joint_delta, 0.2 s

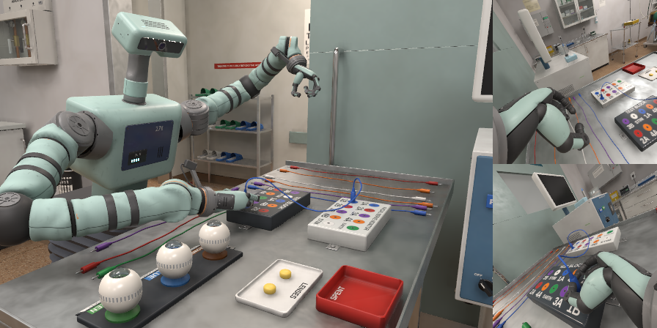R joints 52 63 -49 120 -107 15 -108, 484 -34 920, -21 95 -24, 98 21 -4, 0, tips 15 31 90, 15 49 91, 5 38 53. L joints 86 106 -39 109 137 -82 68, 483 299 1141, 0 -43 -90, -100 0 0, 12, tips 14 -22 90, 14 -56 92, 5 -37 62. Torso joints 156. Base. Camera 951 -789 1194, -51 83 -21, 85 52 0

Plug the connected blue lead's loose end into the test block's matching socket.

R497499505504499499507501t502514493i503485490m500500499 L500501500501500500500500t500500500i500500500m500500500 B500500500
